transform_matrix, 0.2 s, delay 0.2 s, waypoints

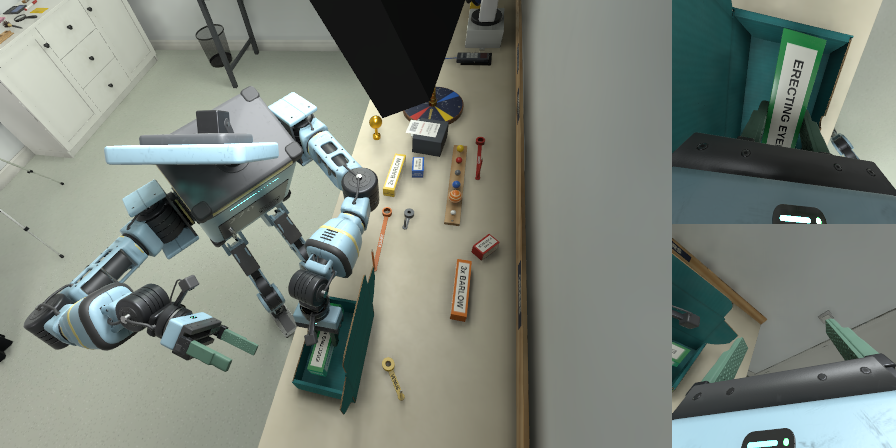R 613 -258 420, 88 43 -19, 35 -33 88, 110. L 581 -94 112, 19 -12 -97, -81 -58 -9, 41. Base. Camera 950 -183 1082, -53 28 -80, 63 76 -14
right matrix: -0.312 0.349 0.883 0.613 0.839 -0.334 0.429 -0.258 0.445 0.875 -0.189 0.420; gripper: 0.110
left matrix: 0.549 -0.813 0.195 0.581 -0.809 -0.575 -0.122 -0.094 0.211 -0.091 -0.973 0.112; gripper: 0.041
base: 0.000 0.000 0.000

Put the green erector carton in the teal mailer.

right matrix: -0.315 0.345 0.884 0.613 0.840 -0.332 0.429 -0.258 0.442 0.878 -0.185 0.420
left matrix: 0.562 -0.806 0.187 0.591 -0.800 -0.587 -0.125 -0.081 0.210 -0.079 -0.974 0.048; gripper: 0.038
